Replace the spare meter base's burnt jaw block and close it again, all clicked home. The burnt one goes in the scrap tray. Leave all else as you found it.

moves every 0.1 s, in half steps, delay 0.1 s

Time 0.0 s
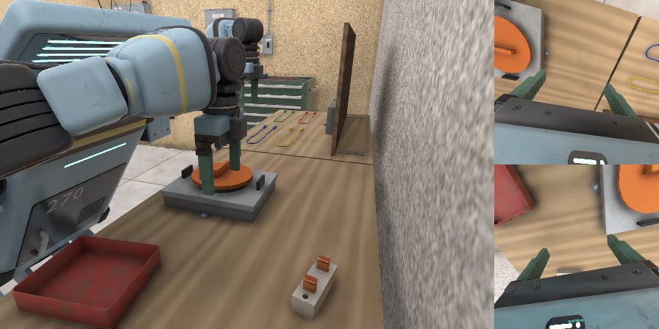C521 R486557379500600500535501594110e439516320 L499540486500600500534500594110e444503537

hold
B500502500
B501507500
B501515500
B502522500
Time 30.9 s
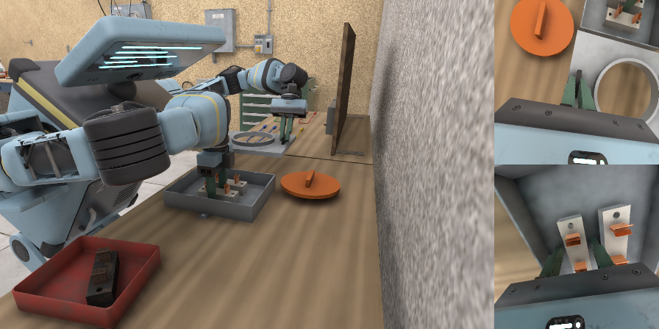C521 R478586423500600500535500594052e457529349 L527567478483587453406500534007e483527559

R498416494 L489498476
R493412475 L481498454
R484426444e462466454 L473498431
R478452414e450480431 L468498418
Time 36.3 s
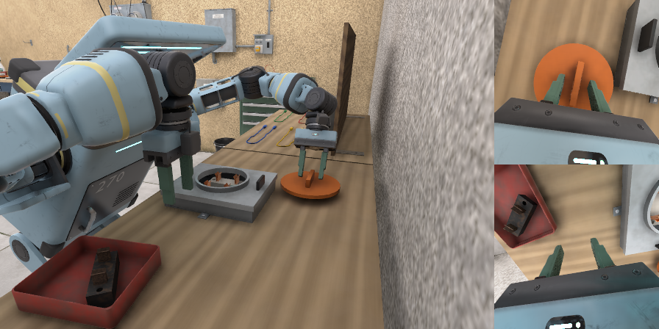C521 R466563374500600500534500594052e423526313 L541583437483586453406500534044e504526524

L500500500
hold
L500500500500500500460
L500500500500500500460
L500500500500500500460
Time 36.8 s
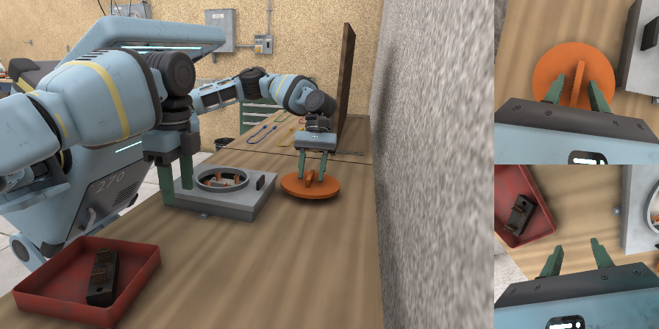C521 R466563374500600500534500594052e423526313 L541583437483586453406500534040e504526524

hold
hold
hold
L500496500
L500480500
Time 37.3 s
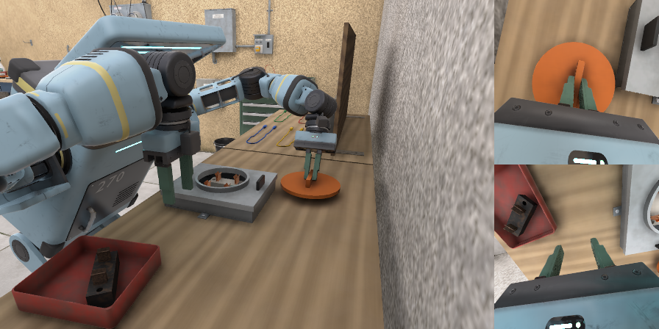C521 R466563374500600500534500594052e423526313 L541583437483586453406500534011e504526524

L500458500
L497430499
L491408499
L471406496
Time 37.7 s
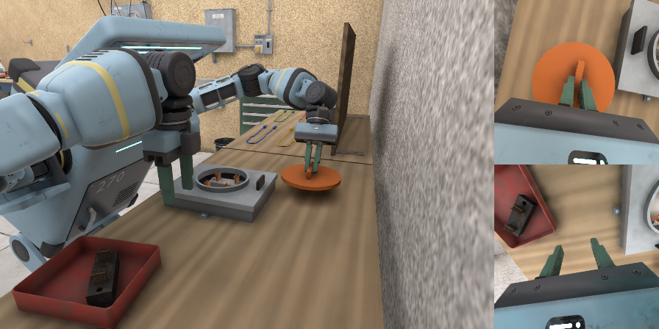C521 R466563374500600500534500594052e423526313 L541575437483586453406500534011e503522523

L447418494e481464513
L423446492
L406472491
L397492490
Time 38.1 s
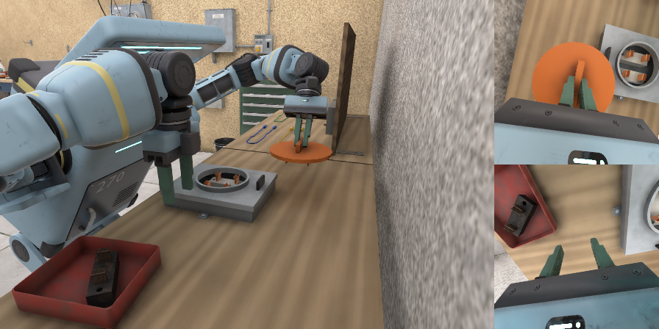C521 R466563374500600500534500594052e423526313 L528557435483587453406500534011e497512528

L393498487
L393500487
L393500487e482482515
L392500490e484482508
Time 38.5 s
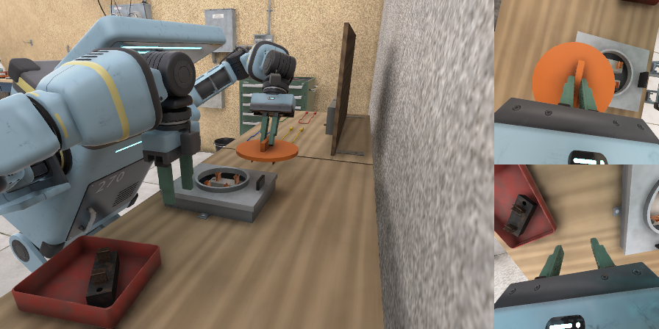C521 R466563374500600500534500594052e423526313 L508557433483587453406500534011e493508532

L397504490
L412522491
L435542491
L464546496
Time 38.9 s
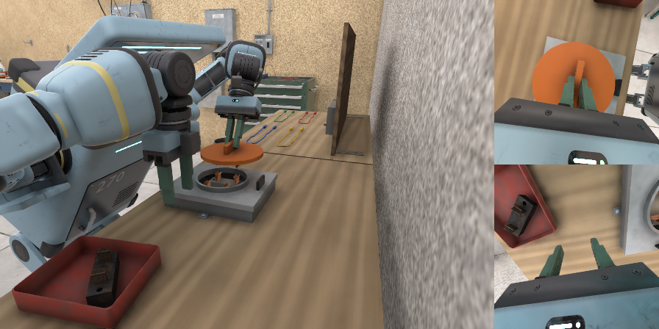C521 R466563374500600500534500594052e423526313 L486559431483587453406500534011e489503533

L487540498
L498522501
L500506500
hold
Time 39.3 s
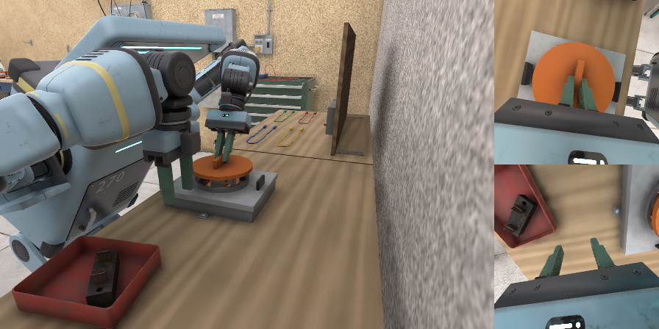C521 R466563374500600500534500594052e423526313 L481567430482586453406500534011e490504531

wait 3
L500500500
hold
hold
L500508500
L500518500
L500526500
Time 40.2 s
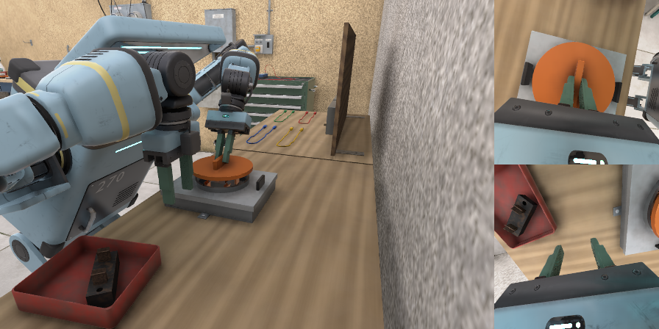C521 R466563374500600500534500594052e423526313 L481567430483586453406500534011e490504531

L500530500
L499528498e510510492
L499524496e511512490
L498532494
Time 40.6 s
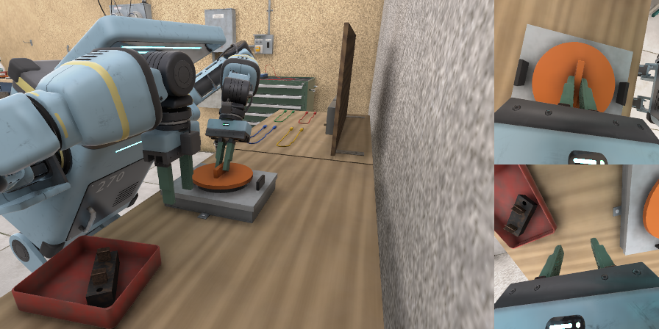C521 R466563374500600500534500594052e423526313 L481573430483586453406500534011e492505530

L497540492
hold
L503500497500500500500
hold
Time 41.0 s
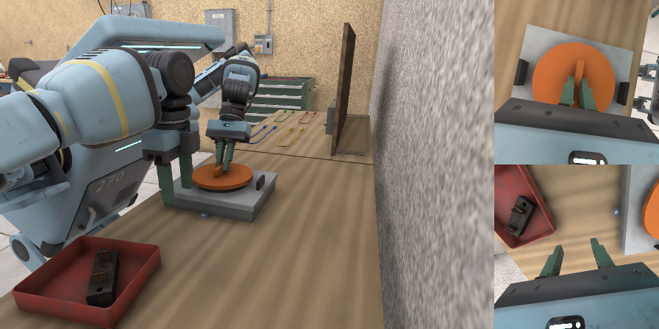C521 R465563375500600500534500594052e423526313 L481573430482586452406500534011e492506531

hold
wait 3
L503498497501500497500
L504496499503500497500
hold
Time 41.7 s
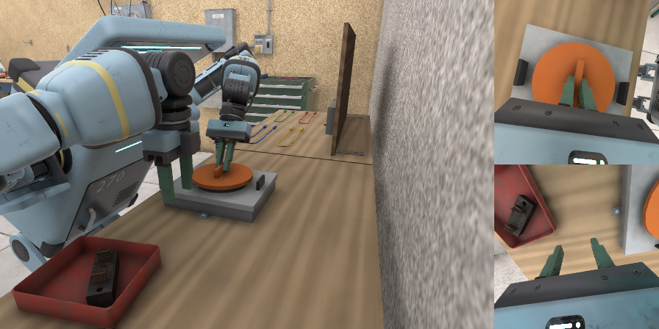C521 R466563374500600500534500594052e423526313 L481573430482586452406500535011e492506531

hold
hold
L503496497503500497533
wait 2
L501500502
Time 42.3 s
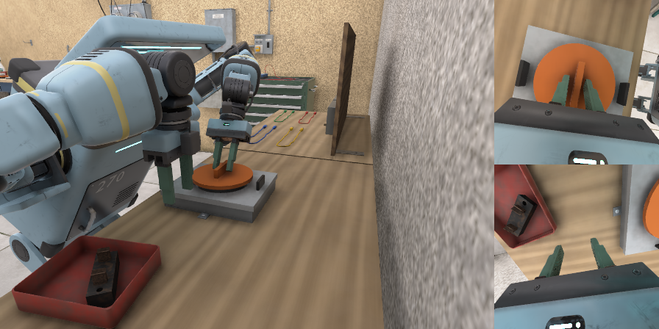C521 R466563374500600500534500594052e423526313 L481572429483586453406500535035e492505530

hold
hold
L500490500
L499470498
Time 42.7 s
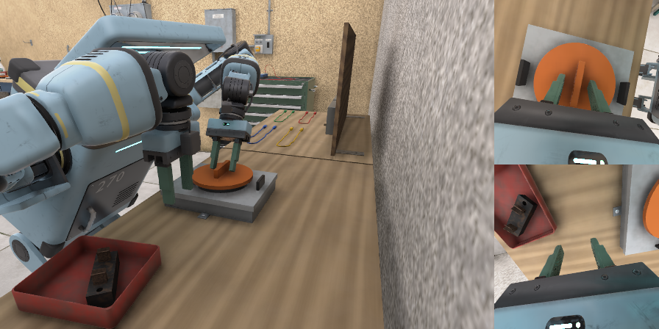C521 R466563374500600500534500594052e423526313 L481572430483587453406500535044e492505530

L502446506
L506424521
L514424546
L526444573e476528575
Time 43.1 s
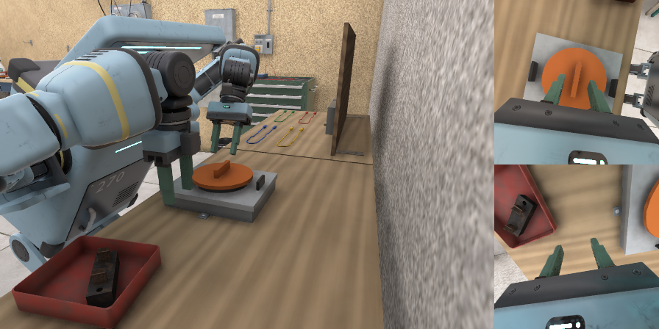C521 R466563374500600500534500594052e423526313 L483557435484587453406501534044e487503537

L534462588e477544583
L535472592
L528478577
L520486556
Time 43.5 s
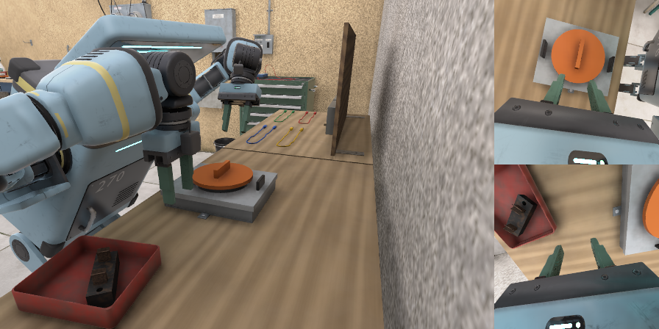C521 R466563374500600500534500594052e423526313 L490550453483587453406501534044e481512553

L512492534
hold
hold
hold
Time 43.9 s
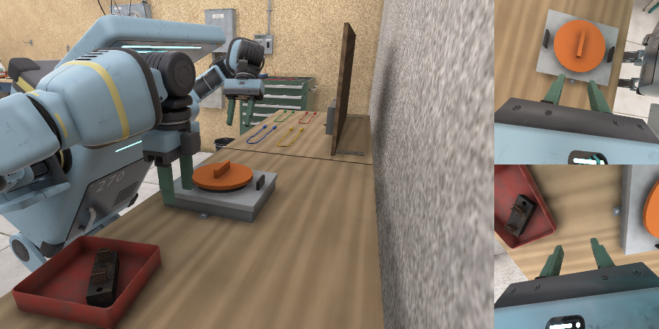C521 R466563374500600500534500594052e423526313 L491549457483587453406501534044e479514556

hold
hold
hold
hold
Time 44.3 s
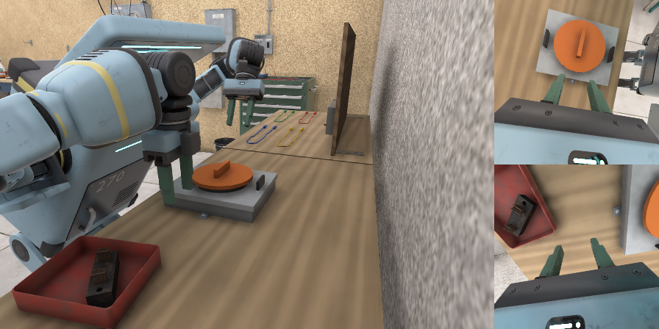C521 R466563374500600500534500594052e423526313 L491549457483587453406501534044e479514556

hold
hold
hold
hold
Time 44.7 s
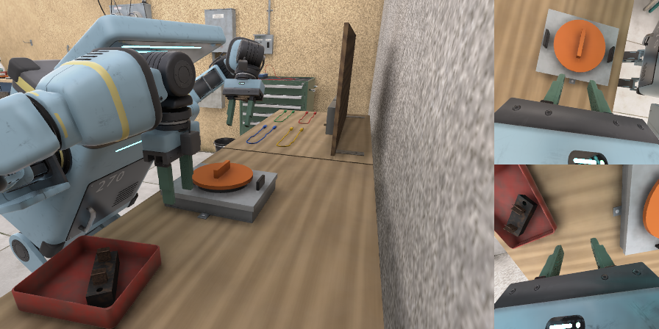C521 R466563374500600500534500594052e423526313 L491549457483587453406501534044e479514556

done
